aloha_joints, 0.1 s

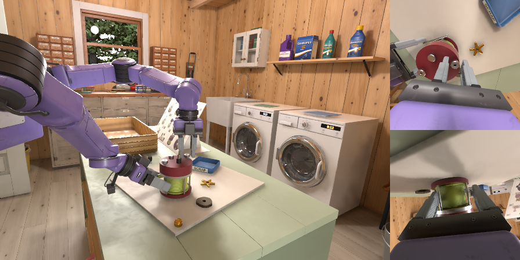R joints 100 -14 50 89 10 53 -76, 492 203 51, 66 49 -56, -60 80 0, 80. L joints 106 44 65 85 75 93 115, 572 252 136, 0 0 -100, 96 28 0, 31. Torso joints 684. Base. Camera 651 -466 394, -7 97 -23, 100 8 4
[1.846, 0.762, 1.140, 1.477, 1.311, 1.621, 2.014, 0.33, 1.743, -0.244, 0.865, 1.557, 0.170, 0.919, -1.333, 0.85, 0.684, 0.000, 0.000, 0.000]

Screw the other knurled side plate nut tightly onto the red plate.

[1.824, 0.769, 1.174, 1.476, 1.282, 1.644, 2.644, 0.33, 1.742, -0.244, 0.865, 1.556, 0.171, 0.918, -1.334, 0.75, 0.684, 0.000, 0.000, 0.000]
